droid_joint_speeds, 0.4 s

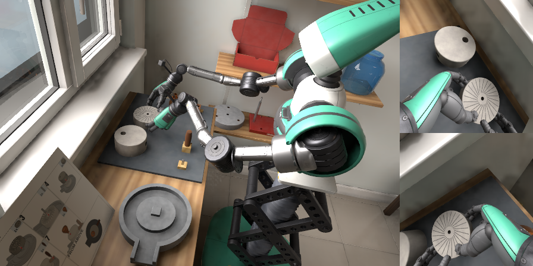R joints 44 30 -24 62 61 -66 58, 635 -230 64, 2 81 -58, 71 -42 -57, 69, tips 15 7 124, 23 91 125, 6 90 125, -10 40 66, -22 39 60. L joints 59 -5 -70 61 16 -70 163, 603 -142 68, 54 -62 -56, -29 -77 57, 70, tips 15 -7 124, 24 -92 125, 6 -92 125, -10 -40 66, -21 -39 59. Torso joints 290. Base. Camera 292 808 849, 8 -76 -64, -97 -22 14

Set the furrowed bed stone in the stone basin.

[-0.01, 0.00, -0.01, 0.07, -0.03, -0.01, 0.07, 0.40, 0.000, 0.000, 0.000, 0.002, -0.006, 0.001, -0.001, -0.004, 0.000, 0.000, 0.000, 0.000, 0.000, 0.000, 0.000, 0.14, -0.04, -0.16, -0.06, 0.15, 0.01, 0.10, 0.37, 0.000, 0.000, 0.000, 0.000, 0.012, 0.002, 0.000, 0.009, 0.001, 0.000, 0.000, 0.000, 0.000, 0.000, 0.000, -0.002, 0.000, 0.000, 0.000]
